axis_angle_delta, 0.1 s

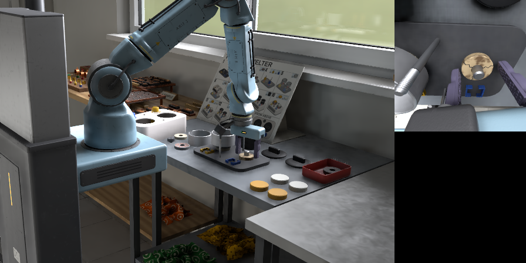R 462 -113 35, 0 1 -100, 25 -97 0, 56. Base. Camera -598 -1191 556, 61 74 -29, 78 -63 2

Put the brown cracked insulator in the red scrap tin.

position: 0.0 -0.2 -0.5; rotation: -0.83 -0.51 -0.21 0.1
base: 0.0 0.0 0.0
